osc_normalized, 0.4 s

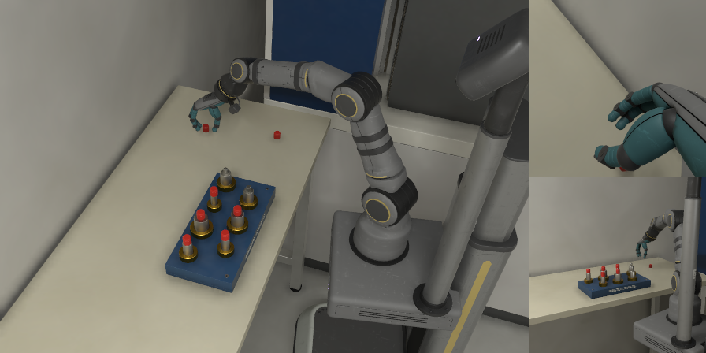R 535 -220 96, 0 1 -100, 99 -11 0, 31, tips 13 18 104, 20 61 105, 5 61 105. Base. Camera 254 1010 1118, 7 -72 -69, -99 -12 2

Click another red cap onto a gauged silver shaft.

[0.113, -0.417, -0.164, -0.002, -0.002, -0.200, 0.24, 0.000, 0.000, 0.000, 0.000, 0.000, 0.000, 0.000, 0.000, 0.000, 0.000, 0.000, 0.000]
